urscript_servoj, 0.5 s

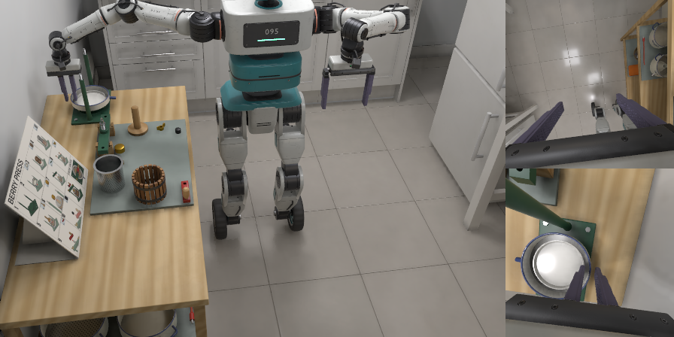R joints 83 124 -117 49 -63 69 -82, -85 -790 61, 0 0 -100, 0 -100 0, 24. L joints 114 34 -92 83 -71 103 -128, 492 181 335, 0 0 -100, 0 -100 0, 128. Torso joints 386. Base. Camera 1923 -364 1354, -74 13 -66, 16 99 1
servoj([1.4457, 2.1637, -2.0504, 0.8473, -1.1072, 1.1986, -1.4231]) # right
rq_move(207) # right
servoj([1.9905, 0.5894, -1.6104, 1.4569, -1.2426, 1.7997, -2.2425]) # left
rq_move(0) # left
set_torso([0.386])
set_base([0.000, 0.000, 0.0000])

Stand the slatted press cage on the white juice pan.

servoj([1.2979, 2.2080, -1.8942, 0.9152, -1.0923, 1.2600, -1.3926]) # right
